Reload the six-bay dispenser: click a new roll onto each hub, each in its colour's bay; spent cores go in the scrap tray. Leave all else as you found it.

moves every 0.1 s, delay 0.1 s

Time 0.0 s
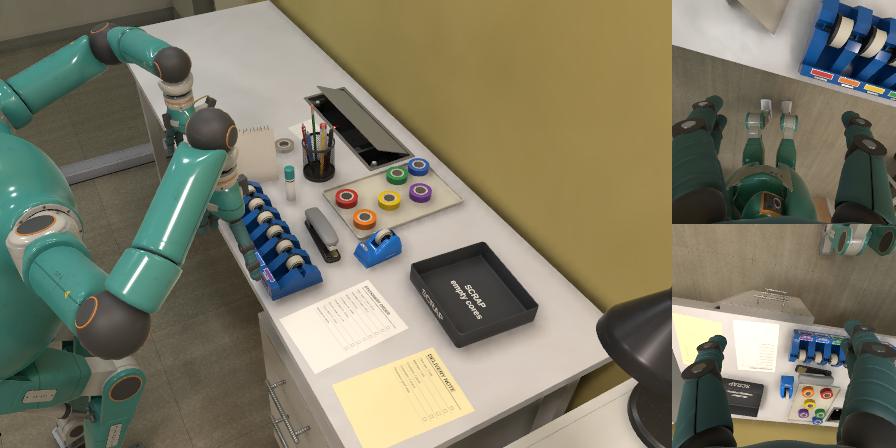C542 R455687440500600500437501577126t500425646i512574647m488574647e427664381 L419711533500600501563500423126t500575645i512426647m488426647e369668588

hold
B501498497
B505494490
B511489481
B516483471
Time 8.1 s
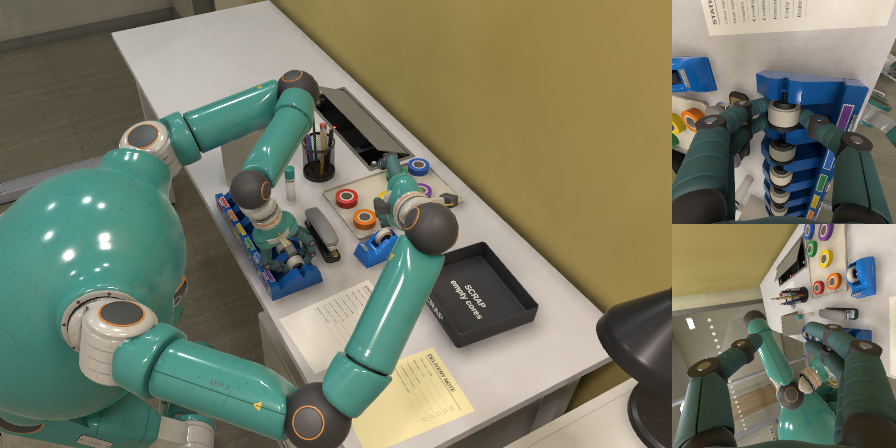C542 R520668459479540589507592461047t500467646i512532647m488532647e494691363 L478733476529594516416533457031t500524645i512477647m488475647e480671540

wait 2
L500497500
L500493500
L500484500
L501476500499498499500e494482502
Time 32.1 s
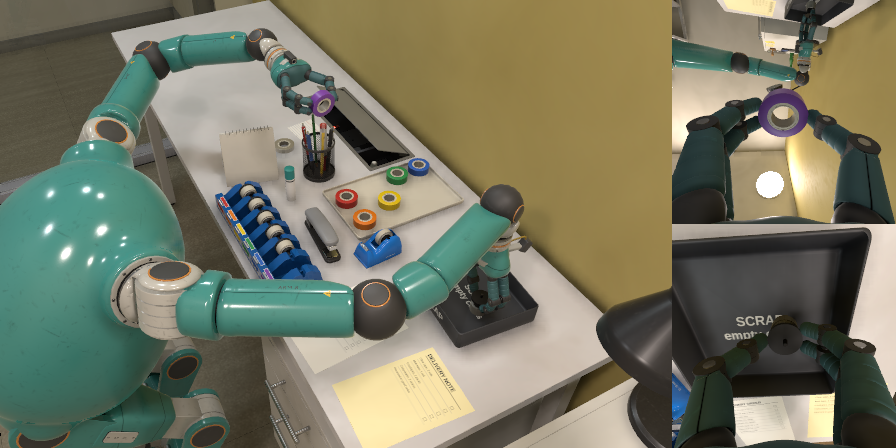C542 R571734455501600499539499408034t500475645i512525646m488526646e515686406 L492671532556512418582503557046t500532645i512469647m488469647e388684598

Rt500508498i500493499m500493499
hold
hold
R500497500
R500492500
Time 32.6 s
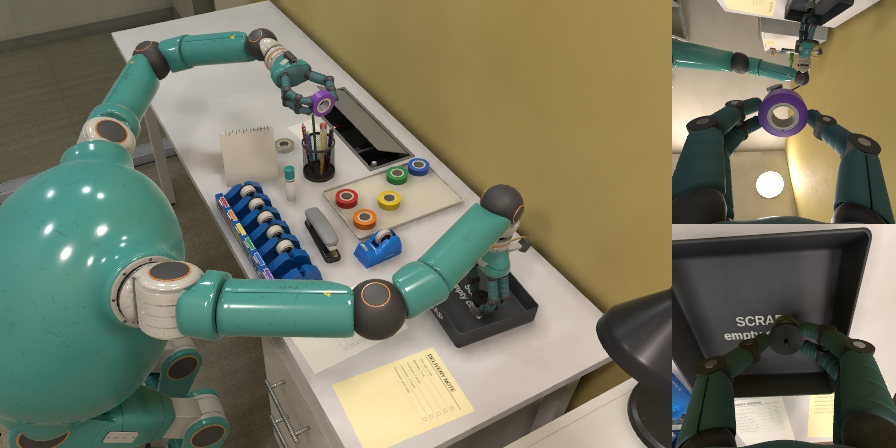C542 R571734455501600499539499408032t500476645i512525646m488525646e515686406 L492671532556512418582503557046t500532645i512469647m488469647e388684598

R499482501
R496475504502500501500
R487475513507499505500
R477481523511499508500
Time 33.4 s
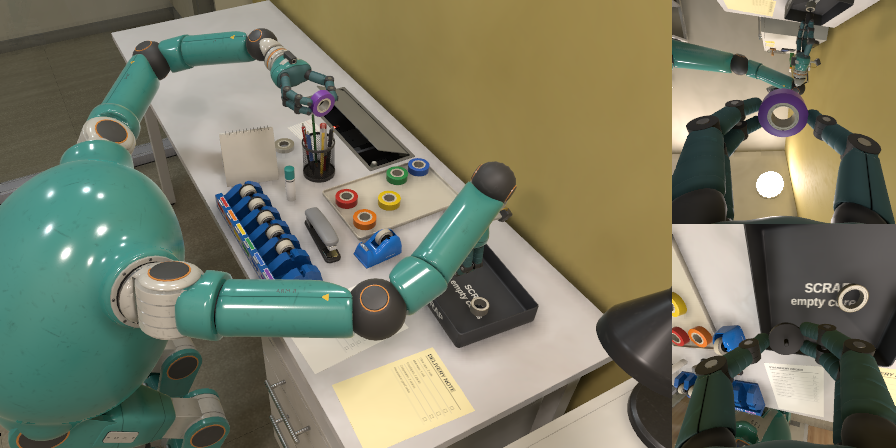C542 R555720472483595526539530413032t500476645i512525646m488525646e515685405 L492671532556512418582503557046t500532645i512469647m488469647e388684598

R460483538523497514500
R461480536523498514500
R463476534523498514500
R463473533524498514500
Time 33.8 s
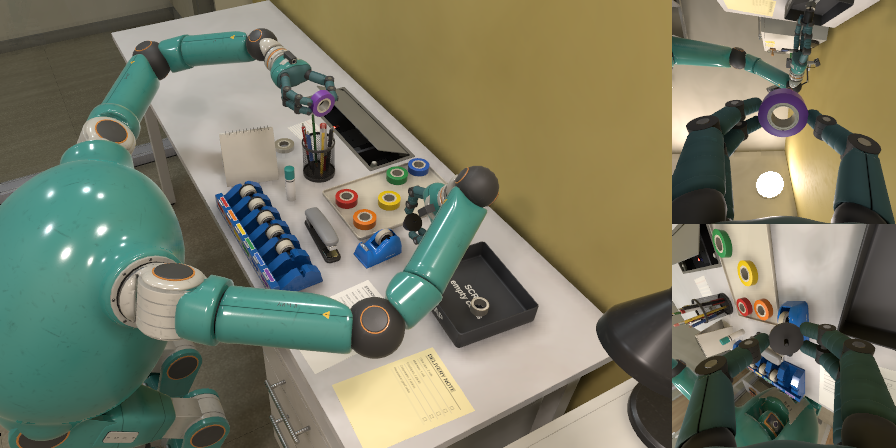C542 R537712488463576553533564431032t500476645i512525646m488525646e515691401 L492671532556512418582503557046t500532645i512469647m488469647e388684598

R464469530525498514500
R467467526525499514500
R470465522525499514500e496522495
R472465518525499514500
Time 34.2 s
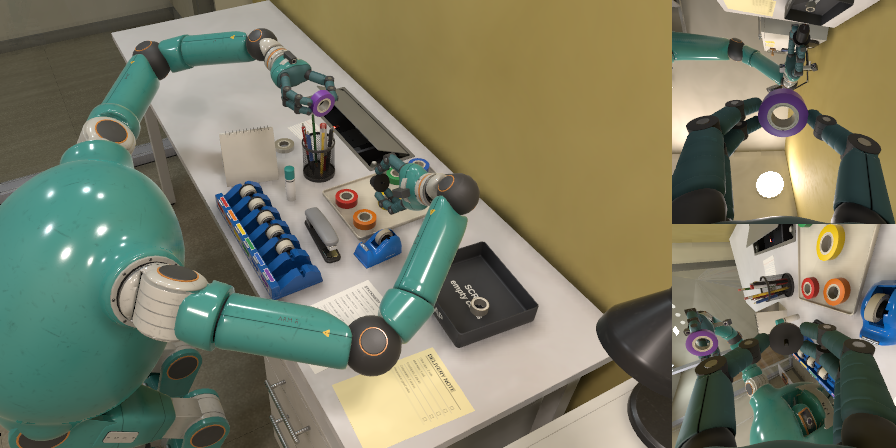C542 R521697501449543575518590460032t500476645i512525646m488525646e514700399 L492671532556512418582503557046t500532645i512469647m488469647e388684598

R475464513526499513500
R479464510525499513500
R481469510521500511500
R481475514516500509500
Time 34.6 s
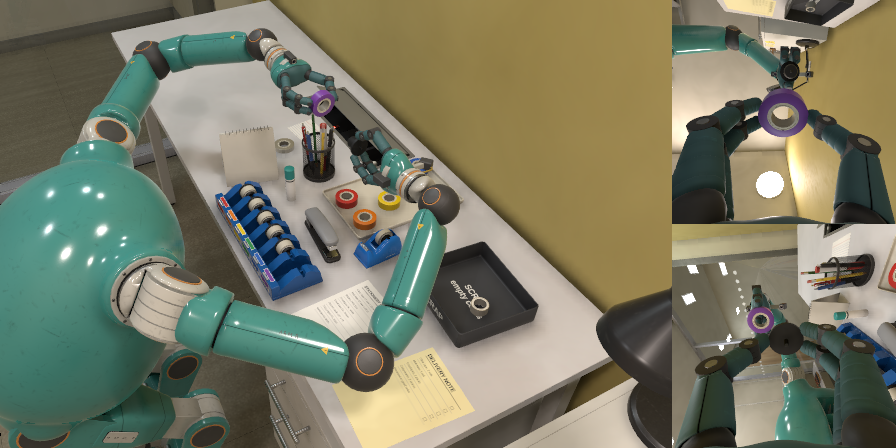C542 R510680507444503583499600496032t500476645i512525646m488525646e512712400 L492671532556512418582503557046t500532645i512469647m488469647e388684598

R480484520510500505500
R481492524504500502500
R486496520
R491498513
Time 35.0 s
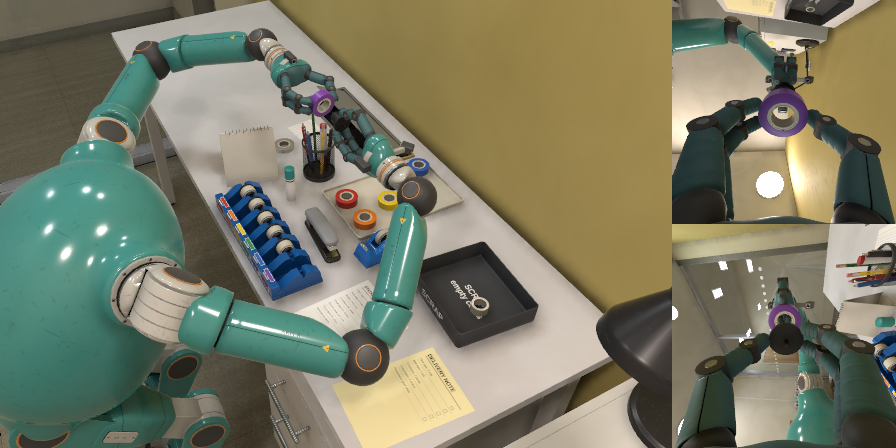C542 R502673516444489582492599508032t500476645i512525646m488525646e511718406 L492671532556512418582503557046t500532645i512469647m488469647e388684598

R496499506
hold
Rt500506499i500493498m500493498
hold
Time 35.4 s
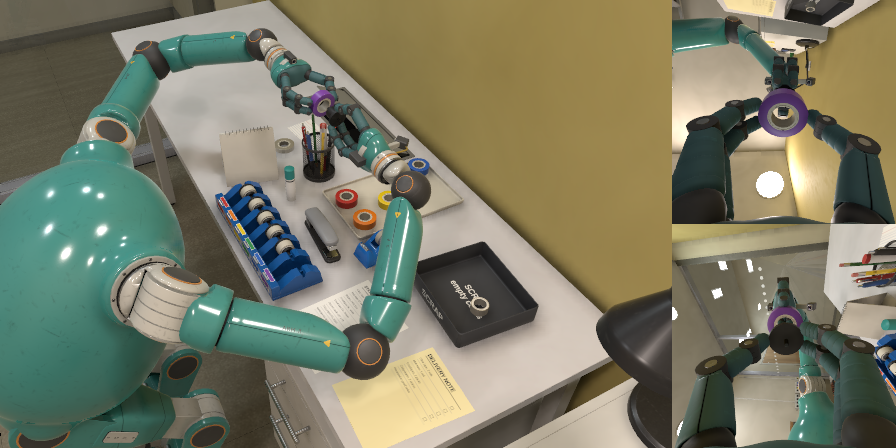C542 R500673518444489582492599508032t500476645i512525646m488525646e511717409 L492671532556512418582503557046t500532645i512469647m488469647e388684598

hold
hold
hold
L502500497
L505501494501500501500
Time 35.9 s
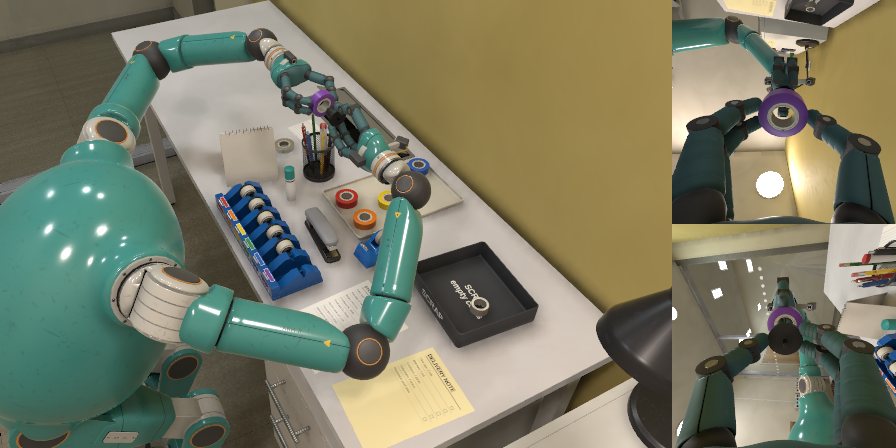C542 R500673518444489582492599508032t500475646i512524646m488524646e511717409 L492671532556512418582503557046t500532645i512469647m488469647e388684598

L508501491
L509501489501501501500
L508502489
L506501490500500500500
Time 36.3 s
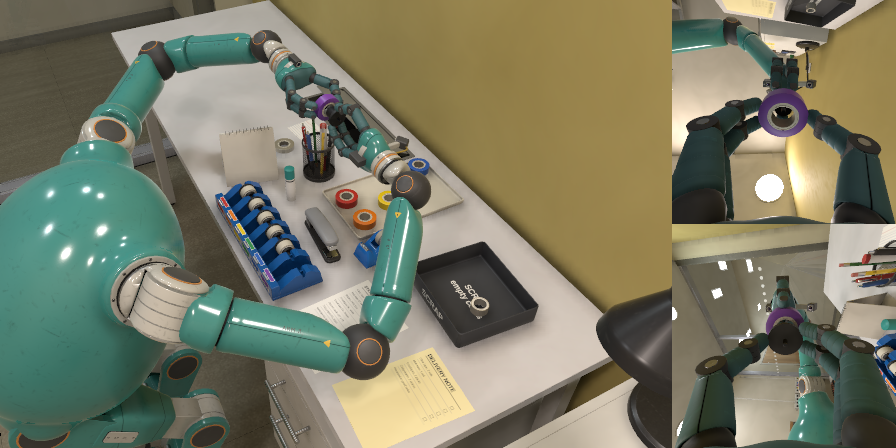C542 R501673518444489582492599508032t500475646i512524646m488524646e511717409 L495672528555514418583503556046t500532645i512469647m488469647e393684597

L504501493
L503501495
hold
hold
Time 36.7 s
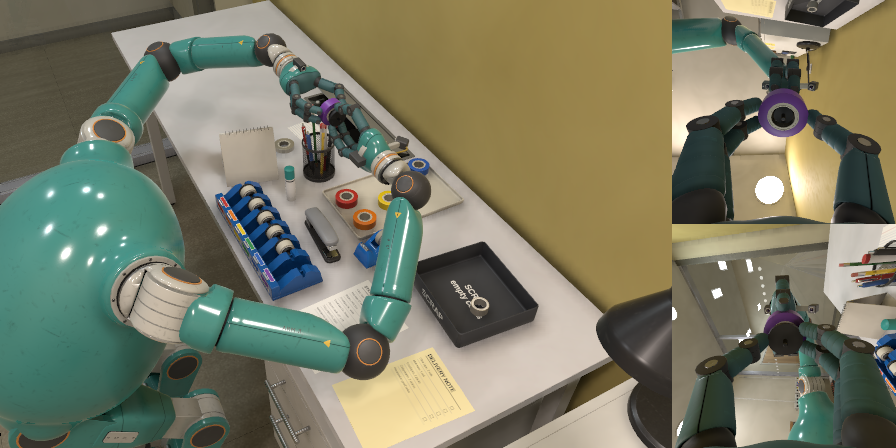C542 R501673518444489582492599508032t500475646i512524646m488524646e511717409 L497672525555514418583503556046t500532645i512469647m488469647e396684597

R500500500501500500500 L500500500
hold
hold
Rt500506498i500496499m500496499 Lt500479494i500517496m500517496
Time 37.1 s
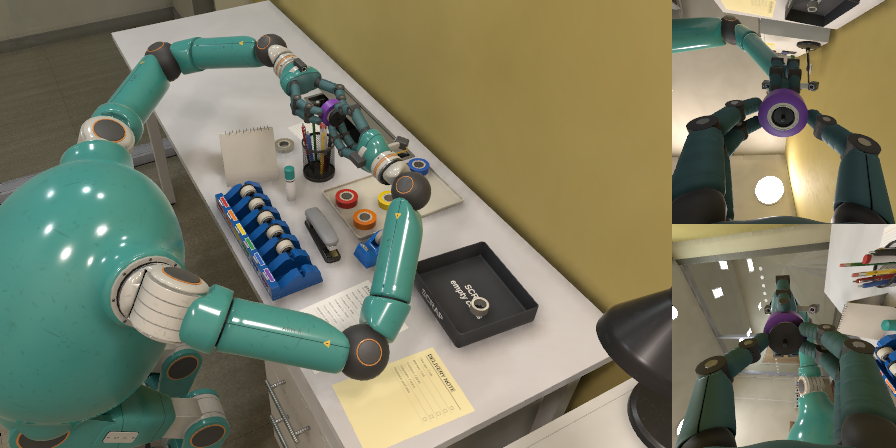C542 R501673518444488582492599509032t500475646i512524646m488524646e511718409 L497673524555514418583503556046t500532645i512469647m488469647e396684597

Rt500502500i500499500m500499500 Lt500465486i500529491m500529491
Rt500499500i500501500m500501500 Lt500454475i500538484m500539484
Rt500498500i500502500m500502500 Lt500453475i500538484
Rt500496500i500503500m500503500 Lt500454475i500539484m500539484
Rt500496500i500504500m500504500
Rt500488500i500512500m500512500 Li500539483
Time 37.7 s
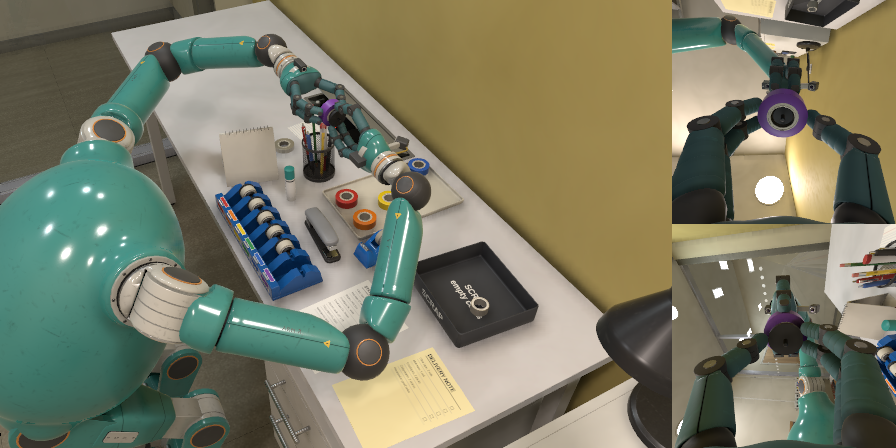C542 R501673518444488582492599509037t500473646i512526646m488527646e511718409 L497673524555514418583503556044t500531645i512469647m488469647e396684597

Rt500487499i500512500m500512500
hold
Rt500495500
hold
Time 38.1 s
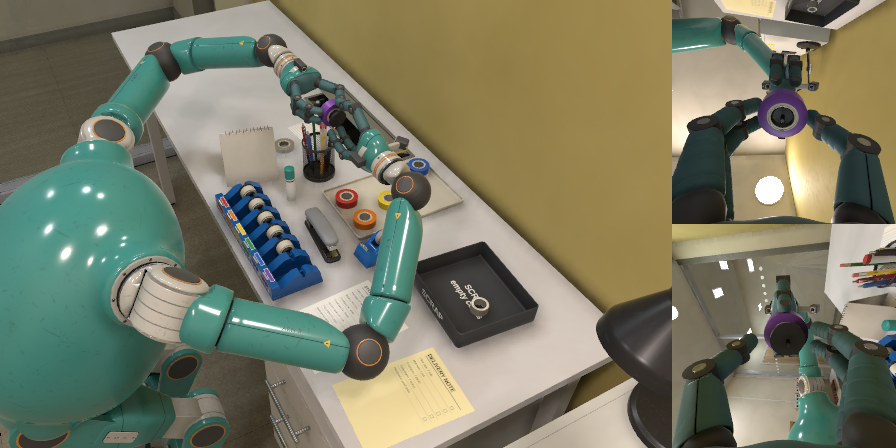C542 R501673518444488582492599509060t500460645i512538646m488538646e511718409 L497673524555514418583503556044t500531645i512469647m488469647e396684597

hold
hold
R502501497
R505500493
R506493491
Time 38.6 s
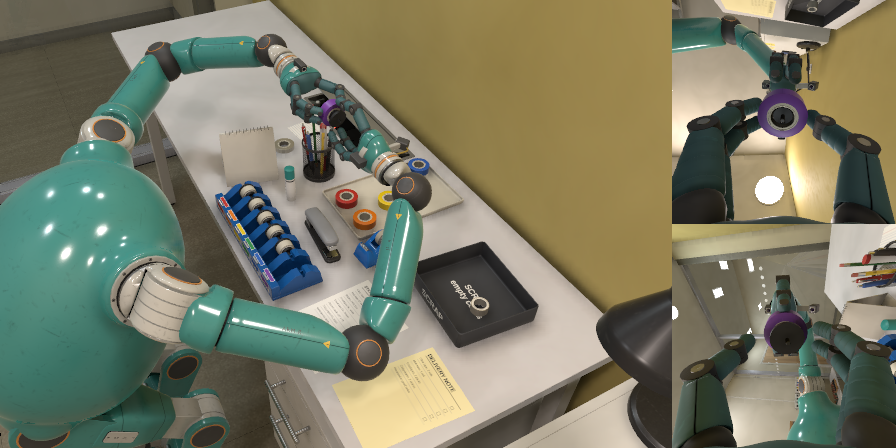C542 R501673517444488582492599509064t500459646i512539646m488539646e511718409 L497673524555514418583503556044t500531645i512469647m488469647e396684597

R506485491
R504479495
R501478500
R497485505
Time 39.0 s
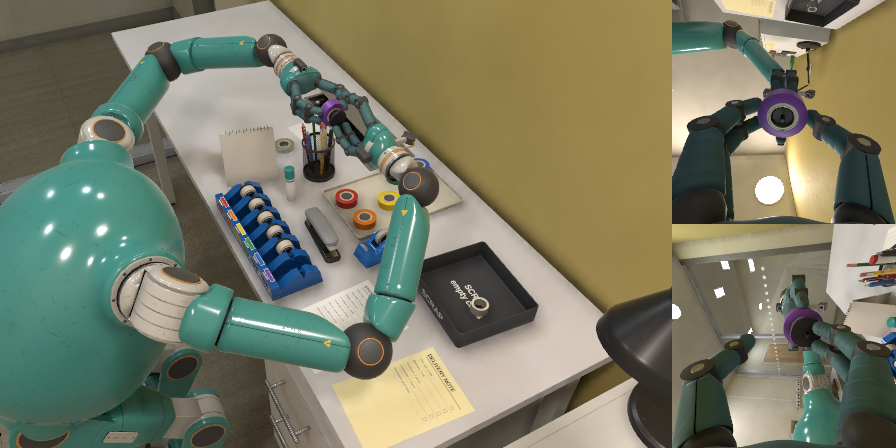C542 R503666514444488582492599509064t500459646i512539646m488540646e512715407 L497673524555514418583503556044t500531645i512469647m488469647e396684597

R495493507
R494497508
R494498508
R493499510
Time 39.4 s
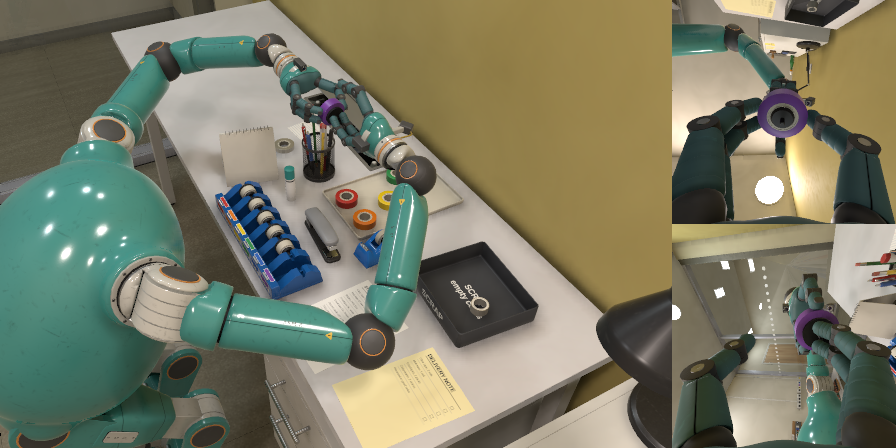C542 R502663517444489582492599508064t500459646i512539646m488540646e513712410 L497672525555514418583503556044t500531644i512469646m488469647e396684597

R492499511i500501501
R492499510m500501502
R492498509
Li500539485
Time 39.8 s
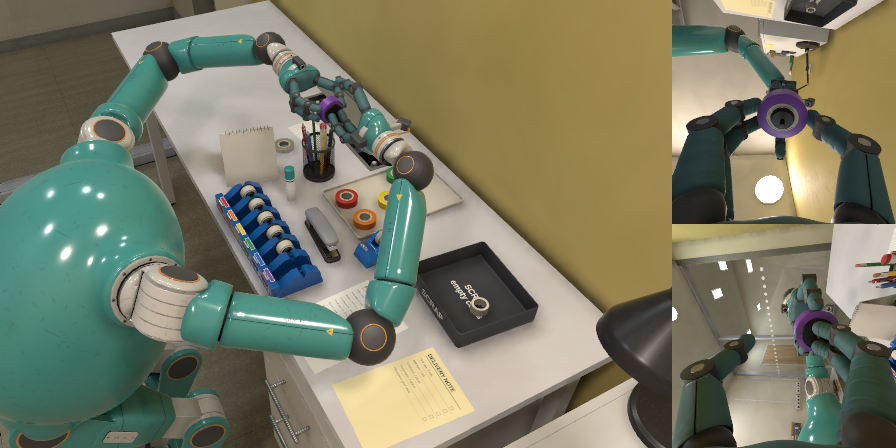C542 R501663519444490582493600507063t500459646i512539646m488539645e513710411 L496672526556514418582503556044t500531644i512469646m488469647e395684597

Ri500502502
hold
R493500507m500501503
R493500506i500502501
R497501501
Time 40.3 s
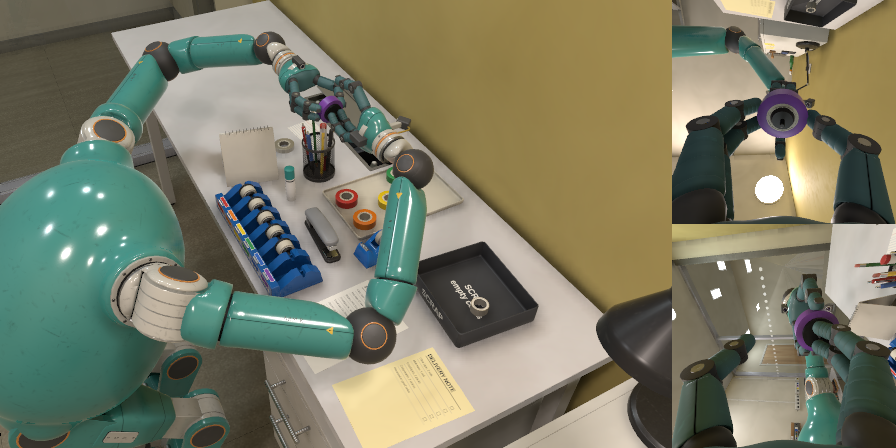C542 R501663519444491582494600507064t500459646i512539647m488540646e513710411 L496672527556514418583503556044t500530644i512469646m488469646e394684597

R501504495i500503501
R502514494i500502500
R501523496t500502500i500498499m500499500
R497524504t500506499i500495499m500495498
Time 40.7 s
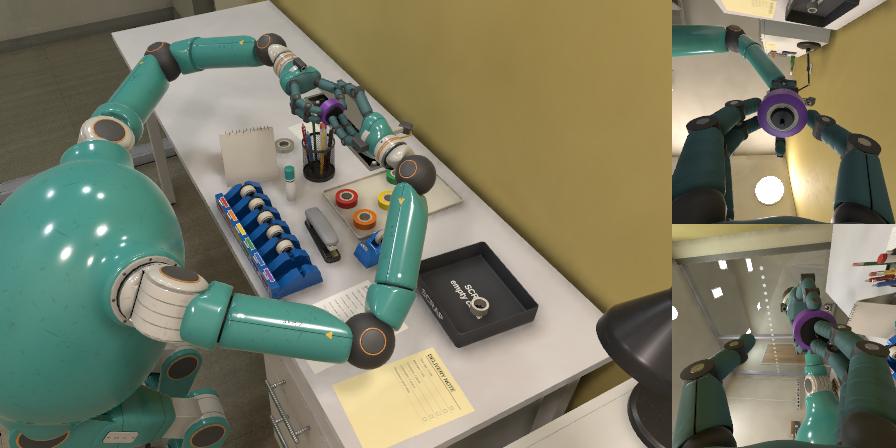C542 R502665517444490582493599508065t500459646i512542648m488539648e513712409 L497673525555514418583503556044t500530644i512469646m488469647e396684597

R493518511t500514498i500490498m500488497
R491509512t500501500i500499500m500500499
R492502510t500502500i500497500m500497500
R496499507t500499501i500491501m500501501
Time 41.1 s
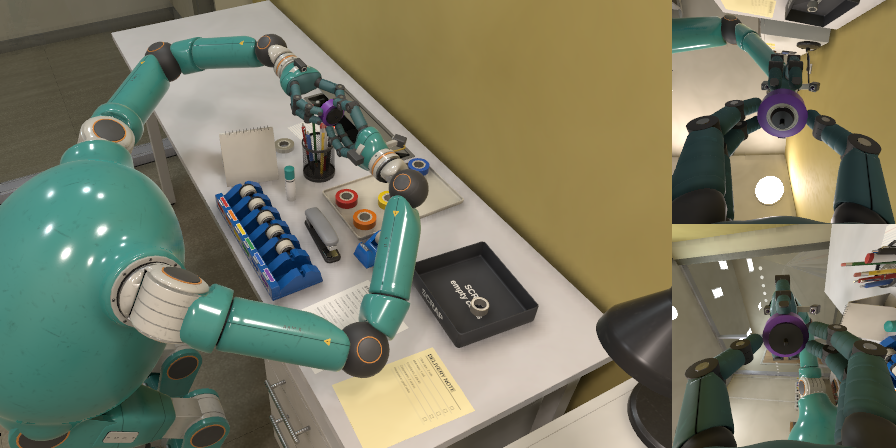C542 R499673520444488582492599509049t500467645i512535646m488533646e511718411 L497673525555514418583503556044t500530644i512469646m488469647e396684597

R498500504t500500501i500488500
R500500501t500499500i500488500m500501500
Rt500509499i500497499m500494499
Rt500518495i500492497m500487497
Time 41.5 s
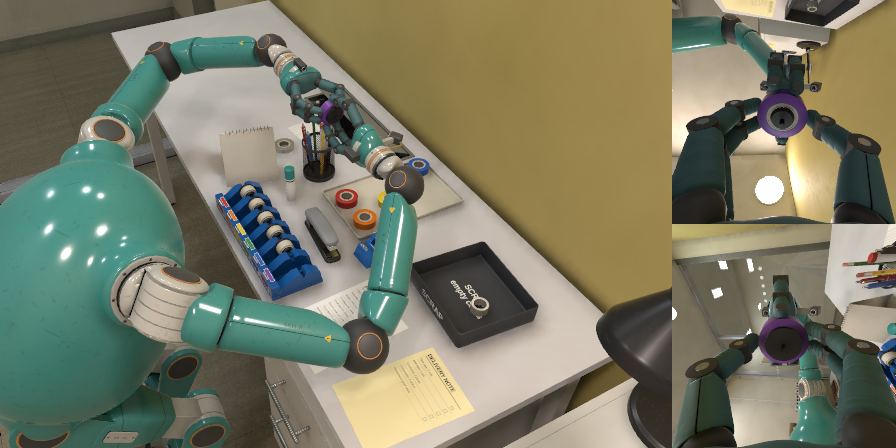C542 R498673522444488582492599509050t500464646i512530647m488534647e511718412 L497672525555514418583503556044t500530644i512469646m488469647e396684597

Rt500525493i500486496m500482496
Rt500522493i500484495m500484496
Rt500522494i500482495m500482496
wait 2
Lt500474491i500521494m500522494
Lt500499500i500501500m500501500
Lt500501500i500499500m500499500
Lt500502500i500498500m500498500
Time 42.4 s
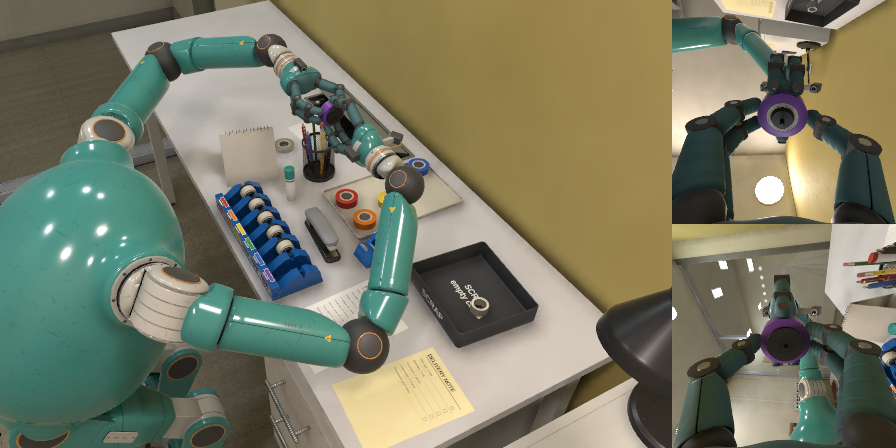C542 R498673522444488582492599509046t500468645i512531646m488532646e511718412 L497673524555514418583503556047t500532645i512468647m488468647e396684597

Lt500503500i500497500m500497500
Lt500507500i500493500m500492500
Lt500512501i500490500m500489500
Lt500508501i500492500m500492500
Li500496500
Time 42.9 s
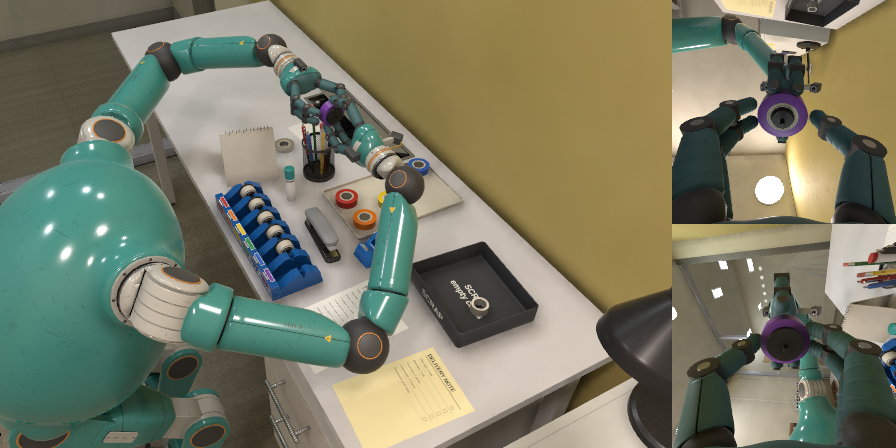C542 R498673522444488582492599509046t500468645i512531646m488532646e511718412 L497673524555514418583503556061t500540645i512461647m488461647e396684597

hold
R500500500498500499500 L500500500502500501500
R500499500495500497500 L500499500505500503500
R499497500489499493500 L500497499510500507500
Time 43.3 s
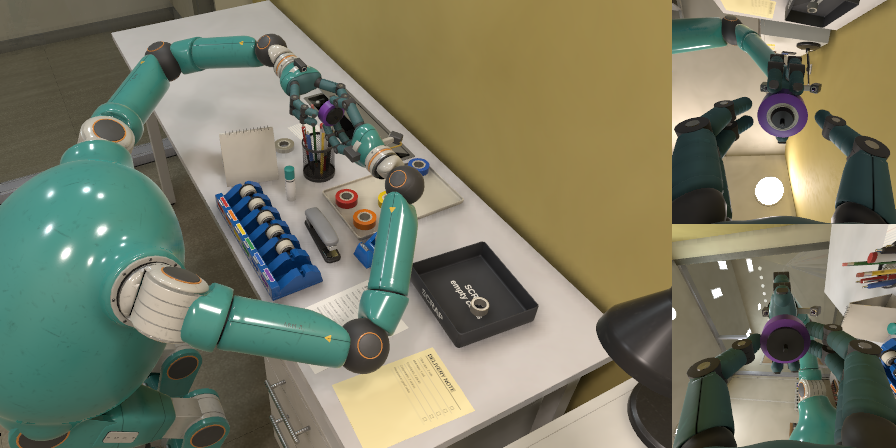C542 R498673522444489582493599508046t500468645i512531646m488532646e511717412 L497673524555515418583503556070t500544646i512457647m488457647e396683597

R499495500483499488500 L501497498517501512500
R499495500479500486500 L501496498522501515500
R500496500478500486500 L501496498524500517500
R500496501482500488500 L501495498525500517500
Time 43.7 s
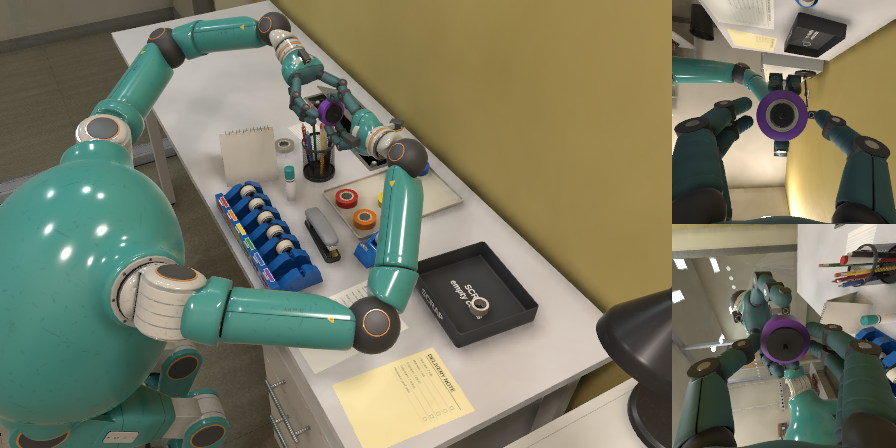C542 R497672522444517581508599485046t500468645i512531646m488532646e515700412 L497672524550542424583503556070t500544646i512457647m488457647e401672594

R500497501488500491500 L502496498526500517500
R501499500493500495500 L502497497525500517500
L502497496523500517500
L501498496519501514500t500496500i500503500m500502500
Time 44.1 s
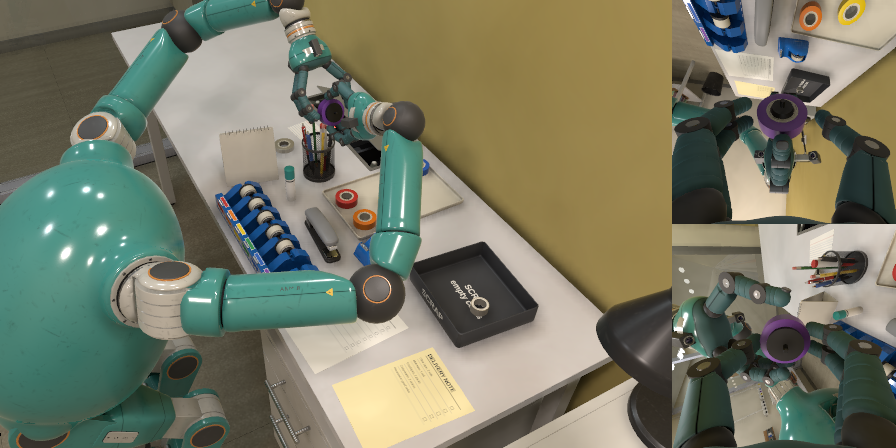C542 R498672522447541575522591466046t500468645i512531646m488532646e516687415 L498671524534578447582502557070t500544646i512457647m488457647e415657583

L501499497514501509500t500484498i500512499m500512499e516481478
L500500499508500504500t500496500i500503500m500503500
L500500500503500502500t500483497i500514498m500515498
Lt500507500i500496500m500497500
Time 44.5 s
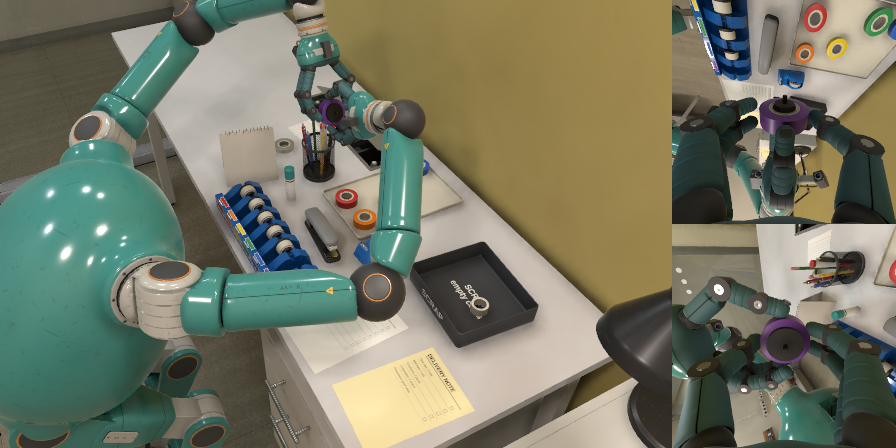C542 R498672522448541575522591465046t500468645i512531646m488532646e516687415 L498671523522591466582502557054t500535645i512464646m488464647e423649574

R500500500
Lt500509501i500494501m500493501
Lt500504500m500497500
Lt500501500i500499500
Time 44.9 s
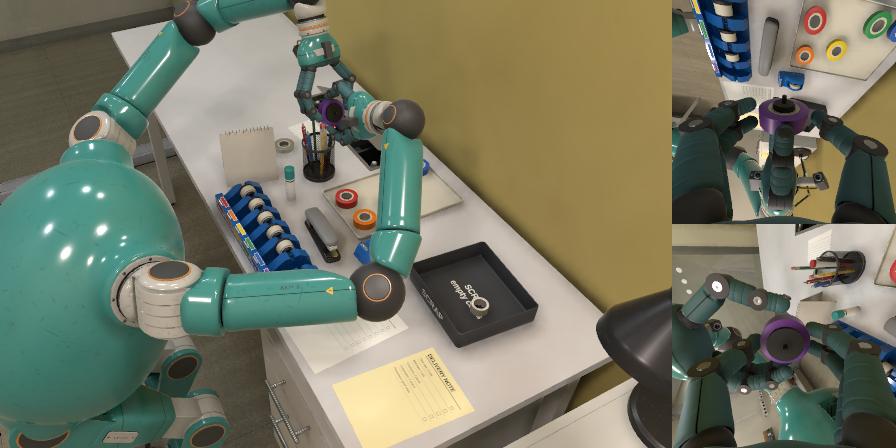C542 R498672522448541575522591465046t500468645i512531646m488532646e516687415 L498671523521592466582502557062t500540645i512461646m488461647e424649573

Lt500499500
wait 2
L500500500501500501500t500492500i500508500m500508500
L500500500502499501500t500495500i500505500m500505500
L500500500502499501500t500495500i500505500m500505500
Lt500495500i500505500m500505500
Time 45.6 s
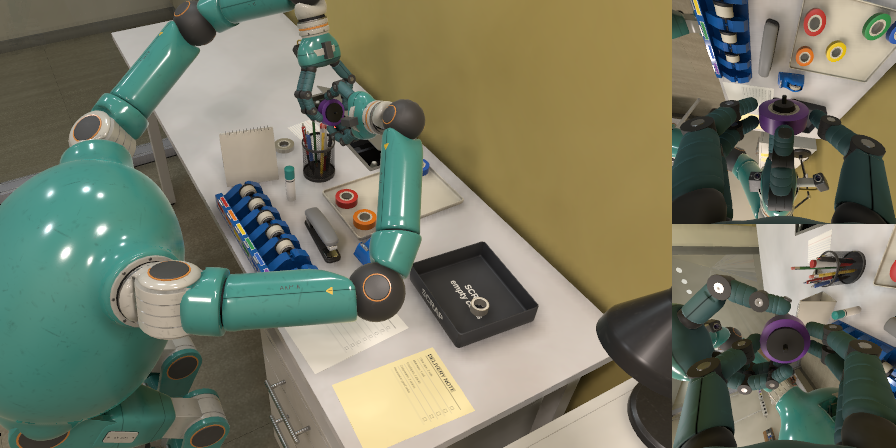C542 R498672522448541575522591465046t500468645i512531646m488532646e516687415 L498671523520592467582502557054t500536645i512465647m488465647e424648573

Lt500495500i500505500m500505500
Lt500499500i500501500m500501500
Lt500495499i500503499m500504499
Lt500490498i500507499m500508499
Lt500486497i500511498m500511498
hold
Lt500486497i500511498m500512498
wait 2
Rt500511497i500491498m500491498
Rt500501500i500499500m500499500
Rt500499500i500501500m500501500
Rt500498500i500503500m500503500
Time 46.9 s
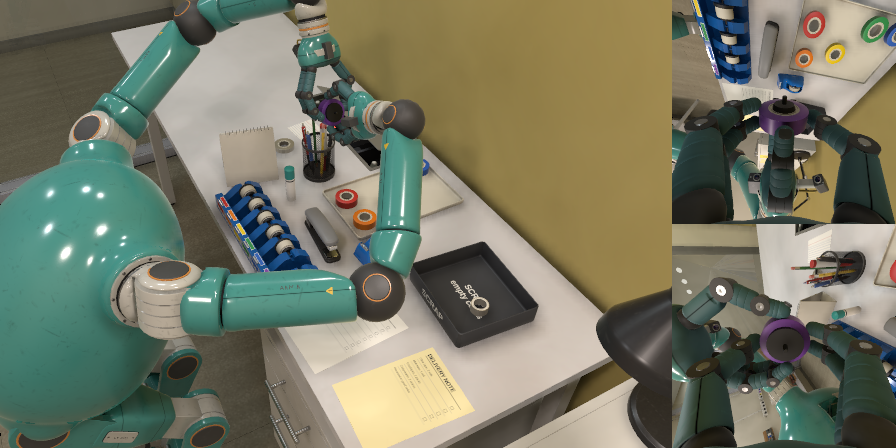C542 R498672522448541575522591465050t500466645i512532647m488533646e516687415 L498671523520593468582502558048t500533645i512467646m488467647e425648572

Rt500497500i500504500m500504500
Rt500495500i500506500m500505500
Ri500504500m500503500
Rm500502500
hold
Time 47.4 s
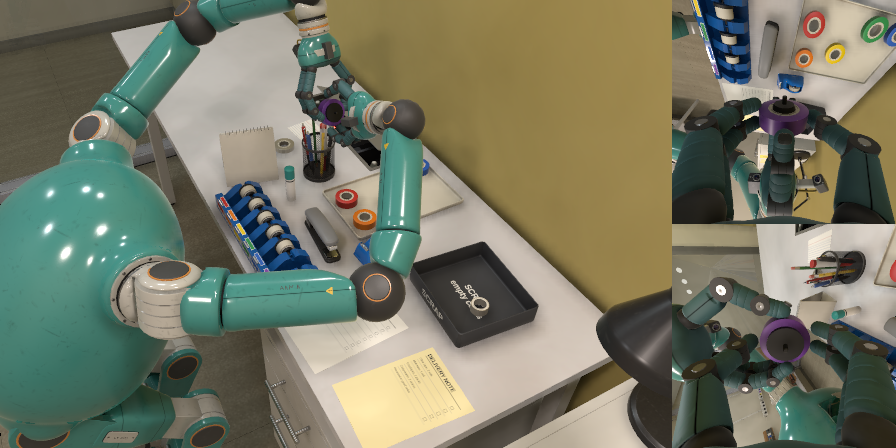C542 R498672522448541575522591465059t500461645i512537647m488537646e516687415 L498671523520593468582502558048t500533645i512467646m488467647e425648572

hold
R501499498 L499500501
R504497494 L497502503500501500500
R509494487 L495505502501505499500
R514490480 L494509499504511496500
